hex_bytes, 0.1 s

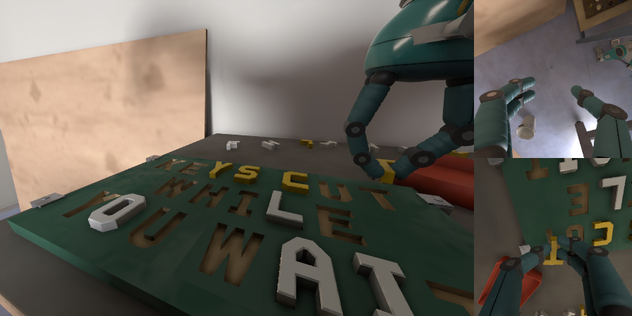R 173 68 167, 0 100 0, -90 0 44, 5, tips 0 -10 145, 12 13 146, -12 11 147. L -547 -20 268, 0 100 0, 70 0 -71, 56, tips 0 37 145, 12 -35 147, -12 -36 146. Base. Camera 132, 0 34 94, 100 0 0

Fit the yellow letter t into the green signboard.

80F7EC8108067F57BAFFF8008008008008008008008008008008008008008008008E6800800800800800800800800800800800800
